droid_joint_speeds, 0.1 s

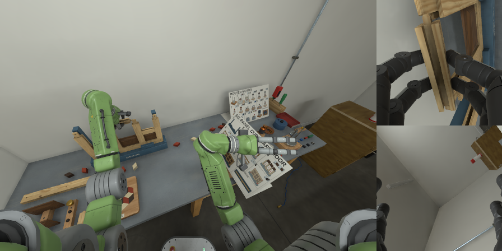R joints -24 -18 56 94 -46 -140 -39, 398 -314 446, 5 -99 -10, 62 11 -78, 126, tips 18 -74 146, 18 74 147, -18 73 147, -18 -74 147. L joints 18 10 64 53 41 -122 29, 640 385 331, 46 17 -87, -88 -5 -47, 16, tips 19 12 146, 18 -20 146, -18 -11 146, -18 21 146. Torso joints 841. Base. Head 0 45. Camera 115 1 831, 71 0 -71, 0 -100 0

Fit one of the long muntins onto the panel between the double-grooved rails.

[0.00, 0.00, 0.00, -0.01, 0.00, 0.00, 0.00, 0.00, 0.000, 0.000, 0.000, 0.000, 0.000, 0.000, 0.000, 0.000, 0.000, 0.000, 0.000, 0.000, -0.07, 0.13, -0.15, -0.10, -0.22, 0.08, 0.02, 0.99, 0.000, 0.000, 0.000, 0.000, 0.000, 0.000, 0.000, 0.000, 0.000, 0.000, 0.000, 0.000, 0.000, 0.000, 0.000, 0.00, 0.00, 0.00]
